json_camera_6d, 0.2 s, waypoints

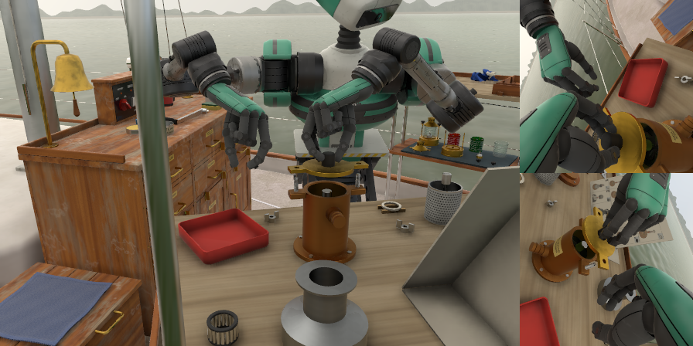R -28 -23 769, -6 100 6, 92 8 -38, 21, tips 15 29 125, 23 65 125, 6 65 125, -10 40 66, -21 39 60. L 123 -33 770, -5 100 2, 100 5 0, 15, tips 15 -32 124, 24 -61 126, 6 -63 125, -10 -41 57, -21 -41 52. Base. Camera 1309, -1 -94 -35
{"right": {"position": [-0.028, -0.023, 0.769], "rotation": [0.382, -0.029, 0.924, 0.922, 0.076, -0.379], "gripper": 0.021, "thumb": [0.015, 0.029, 0.125], "index": [0.023, 0.065, 0.125], "middle": [0.006, 0.065, 0.125], "ring": [-0.010, 0.040, 0.066], "little": [-0.021, 0.039, 0.060]}, "left": {"position": [0.123, -0.033, 0.770], "rotation": [0.003, -0.018, 1.000, 0.999, 0.049, -0.002], "gripper": 0.015, "thumb": [0.015, -0.032, 0.124], "index": [0.024, -0.061, 0.126], "middle": [0.006, -0.063, 0.125], "ring": [-0.010, -0.041, 0.057], "little": [-0.021, -0.041, 0.052]}, "base": [0.000, 0.000, 0.000]}

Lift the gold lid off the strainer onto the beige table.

{"right": {"position": [-0.028, -0.023, 0.769], "rotation": [0.382, -0.029, 0.924, 0.922, 0.076, -0.379], "gripper": 0.021, "thumb": [0.015, 0.029, 0.124], "index": [0.023, 0.065, 0.125], "middle": [0.006, 0.065, 0.125], "ring": [-0.010, 0.040, 0.066], "little": [-0.021, 0.039, 0.060]}, "left": {"position": [0.129, -0.061, 0.792], "rotation": [0.003, -0.017, 1.000, 0.999, 0.050, -0.002], "gripper": 0.000, "thumb": [0.017, -0.053, 0.116], "index": [0.021, -0.048, 0.122], "middle": [0.006, -0.053, 0.121], "ring": [-0.010, -0.042, 0.057], "little": [-0.021, -0.042, 0.051]}, "base": [0.000, 0.000, 0.000]}
